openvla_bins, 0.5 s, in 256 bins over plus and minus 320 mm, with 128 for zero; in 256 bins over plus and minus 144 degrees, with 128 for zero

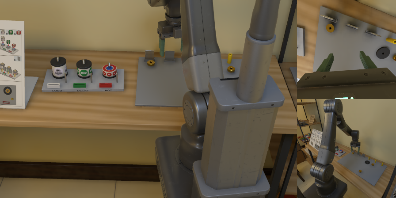R 90 -181 1619, -2 78 62, 93 -21 30, 74. Base. Camera 975, 1 -78 -62

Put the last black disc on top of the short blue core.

180 133 137 128 123 124 173 128 128 128
